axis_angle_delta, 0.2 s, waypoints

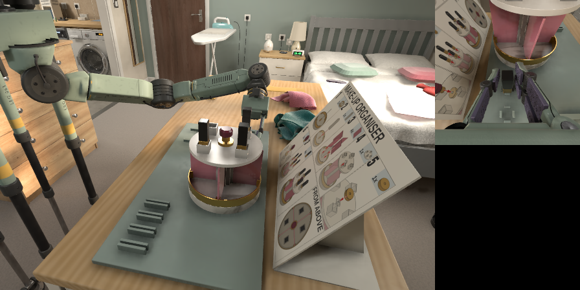R 831 65 82, 0 -83 -56, -100 0 0, 29. Base. Camera 860 -587 458, -17 84 -52, 98 21 1

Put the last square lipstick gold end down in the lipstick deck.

position: 0.0 -0.4 -1.5
